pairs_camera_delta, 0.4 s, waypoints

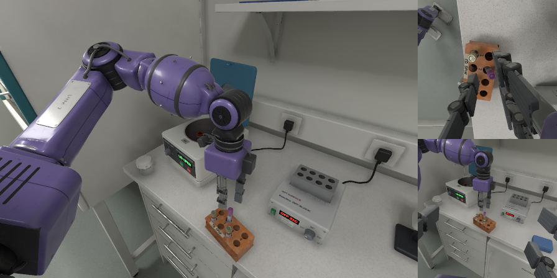R -26 161 45, 21 -31 93, 96 26 -13, 128. L 46 153 515, 1 86 52, 50 -45 74, 28. Camera 541, -2 -83 -56

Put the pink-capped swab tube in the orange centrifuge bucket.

R: position x=+1 y=+0 z=+0 grip=+1 | L: position x=+3 y=+20 z=+20 rotation rx=-9.4 ry=-4.0 rz=+3.0 grip=-4
